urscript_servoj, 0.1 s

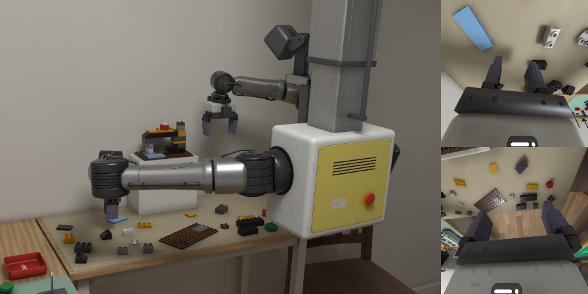R joints 109 8 -90 78 -72 97 -109, 528 37 311, 0 0 -100, 0 -100 0, 94. L joints 81 61 -90 88 86 -82 -78, 547 429 61, 0 -1 -100, -97 25 0, 44. Torso joints 419. Base. Camera -1098 1057 734, 82 -52 -24, -52 -85 5
servoj([1.9035, 0.1459, -1.5692, 1.3649, -1.2578, 1.6846, -1.9041]) # right
rq_move(0) # right
servoj([1.4121, 1.0654, -1.5685, 1.5272, 1.5058, -1.4310, -1.3625]) # left
rq_move(135) # left
set_torso([0.419])
set_base([0.000, 0.000, 0.0000])

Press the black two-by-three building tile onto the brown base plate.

servoj([1.9014, 0.1463, -1.5703, 1.3663, -1.2591, 1.6829, -1.9037]) # right
servoj([1.4266, 1.0196, -1.5835, 1.2537, 1.5399, -1.4152, -1.7483]) # left
set_torso([0.420])
set_base([0.000, 0.000, -0.0002])
